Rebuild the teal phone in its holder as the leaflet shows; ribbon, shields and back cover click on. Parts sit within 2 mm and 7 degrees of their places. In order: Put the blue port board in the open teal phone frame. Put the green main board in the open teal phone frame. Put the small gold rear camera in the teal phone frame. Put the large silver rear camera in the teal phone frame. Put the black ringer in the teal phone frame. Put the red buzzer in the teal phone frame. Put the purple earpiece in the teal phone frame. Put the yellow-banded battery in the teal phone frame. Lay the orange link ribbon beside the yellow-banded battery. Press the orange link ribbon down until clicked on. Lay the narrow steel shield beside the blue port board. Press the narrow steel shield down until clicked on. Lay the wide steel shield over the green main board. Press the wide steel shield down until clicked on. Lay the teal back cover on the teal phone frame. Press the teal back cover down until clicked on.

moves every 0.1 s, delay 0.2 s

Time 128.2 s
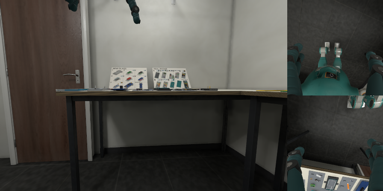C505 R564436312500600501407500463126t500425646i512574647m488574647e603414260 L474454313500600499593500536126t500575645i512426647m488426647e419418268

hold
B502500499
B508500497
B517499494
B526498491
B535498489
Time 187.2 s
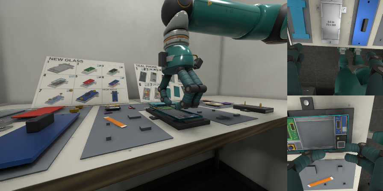C504 R518512312501600499537498407039t500471630i512527631m488527631e593458317 L424469271500600499593500536126t500575645i512426647m488426647e374437222

R461500547496495498500
R459501549496494498500
R460500548496495498500
R465501543496496498500
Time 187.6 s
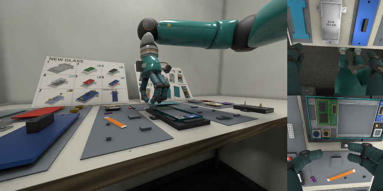C504 R503512331504600492543491410046t500468630i512531631m488531631e577460324 L424469271500600499593500536126t500575645i512426647m488426647e374437222

R470502537498496498500
R478504527499497499500
R485505518
R493504509
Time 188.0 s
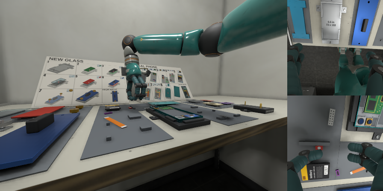C504 R489512347508599486548484414046t500468630i512531631m488531631e556463328 L424469271500600499593500536126t500575645i512426647m488426647e374437222

R498501503501500500500
hold
hold
R500508500500501500500
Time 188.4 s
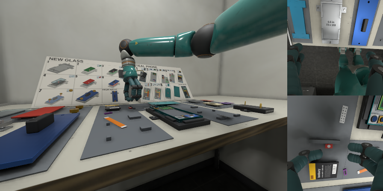C504 R486514351508599486549484414046t500468630i512531631m488531631e549464328 L424469271500600499593500536126t500575645i512426647m488426647e374437222

R501515500500502500500
R501518500500502500500
R501514499
R502508494
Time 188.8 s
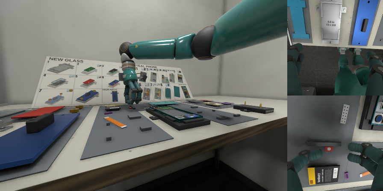C504 R487518351508599486547484413046t500468630i512531631m488531631e550465328 L424469271501600499593500536126t500575645i512426647m488426647e374437222

R503503489
R504500487500501500500
R503500487
R503500487
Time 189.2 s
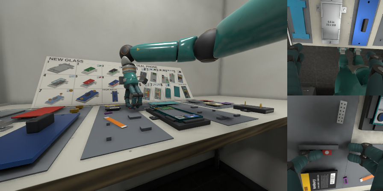C504 R488521348508599486547484413046t500468630i512531631m488531631e552467328 L424469271501600499593500536126t500575645i512426647m488426647e374437222

R503500487
R503500487
R503500487
R503500487
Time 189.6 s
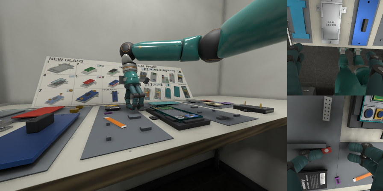C504 R489521342508599487546485413046t500468630i512531631m488531631e555467328 L424469271501600499593500536126t500575645i512426647m488426647e374437222

R503500488
R502500493
R501499498t500502500i500495500m500495500
R500495500t500510500i500488500m500488500
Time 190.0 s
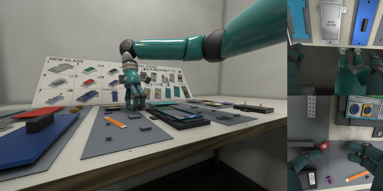C504 R490521337508599487546484413046t500468630i512531631m488531631e558467328 L424469271501600499593500536126t500575645i512426647m488426647e374437222

R499491501500497500500t500511500i500487500m500488500
R499491501501490501500t500504499i500498499m500498499
R499494501501481501500t500511495i500493496m500493496
R499495501502472502500t500500499i500497500m500497500
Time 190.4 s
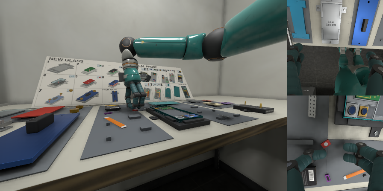C504 R490518337508599487549485414027t500477630i512521631m488521631e558466328 L424469271501600499593500536126t500575645i512426647m488426647e374437222

R498495501502465503500t500501501
R498495501502462503500t500500502
R499496502502461503500t500507497i500494497m500494497e504494499
R499496502502460504500t500502500i500500499m500499500e506494499
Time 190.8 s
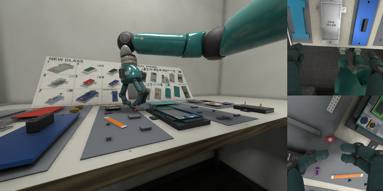C504 R489516338509599493582489443022t500479629i512518631m488518631e557466328 L424469271501600499593500536126t500575645i512426647m488426647e374437222

R498496502501460505500i500501500e505500500
R498497503500461504500e505503500
R498497503499463504500
R497496503499470503500m500501500
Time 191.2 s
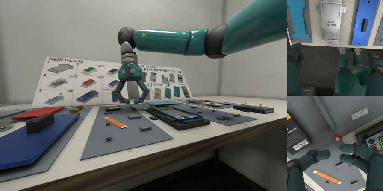C504 R489515339505600500600495498017t500482629i512517630m488516630e559464328 L424470271501600499593500536126t500575645i512426647m488426647e374437222

R498499503499477502500
R498499502500487501500
R500500501500496501500
hold
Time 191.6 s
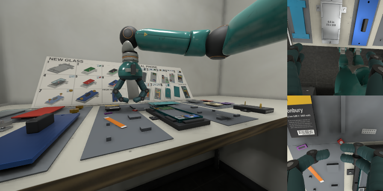C504 R488513340501600500593499538019t500481629i512517630m488517631e560465328 L424469271501600499593500536126t500575645i512426647m488426647e374437222

R500500500
R500500500500502500500
R500500500500510500500
R501500501500519500500
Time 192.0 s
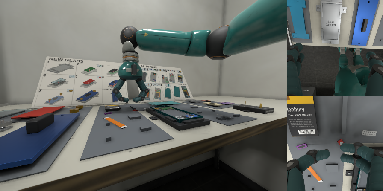C504 R488513340500600500592500539019t500481629i512517630m488517631e561465328 L424469271501600499593500536126t500575645i512426647m488426647e374437222

R502500501500529500500
R502500501500537500500
R502500501500541500500
R502500502500543500500
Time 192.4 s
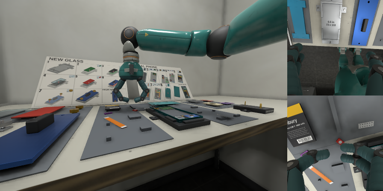C504 R488513340500600500600500507019t500481629i512517630m488517631e561465328 L424469271501600499593500536126t500575645i512426647m488426647e374437222

R502499502500543499500e502494499
R502499501500543499500
R501500500501543500500
R501501501501543500500
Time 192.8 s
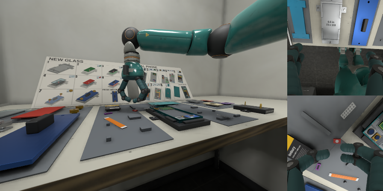C504 R489513341500600500584499446019t500481629i512517630m488517631e562464328 L424469271501600499593500536126t500575645i512426647m488426647e374437222

R501500501500543500500
R501499501500543500500
R502500501500543500500
R502500501500543500500
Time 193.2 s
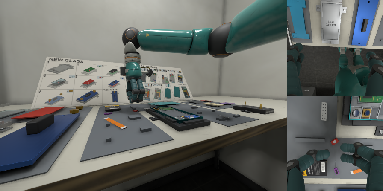C504 R489514341500600500535500407019t500481629i512517630m488517631e562464328 L424470271501600499593500536126t500575645i512426647m488426647e374437222

R502500501500542500500
R502500502501540500500
R502500502501534500500e503494499
R501500501500525500500
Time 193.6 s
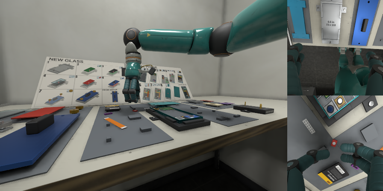C504 R490513342500600500474500404019t500481629i512517630m488517631e563463327 L424470271501600499593500536126t500575645i512426647m488426647e374437222

R501499500500514500500
R500500500
hold
hold
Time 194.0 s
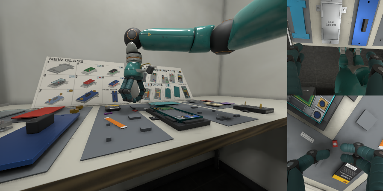C504 R491513342500600500445500416019t500481629i512517630m488517631e563461327 L424470271501600499593500536126t500575645i512426647m488426647e374437222

R501510500
R501519500
R501521500
R500517500
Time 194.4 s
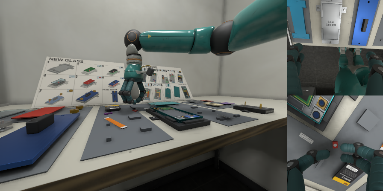C504 R491516342500600500446500416019t500481629i512517630m488517631e564462327 L424470271501600499593500536126t500575645i512426647m488426647e374437222

R500510500
hold
hold
Rt500504500i500496500m500496500
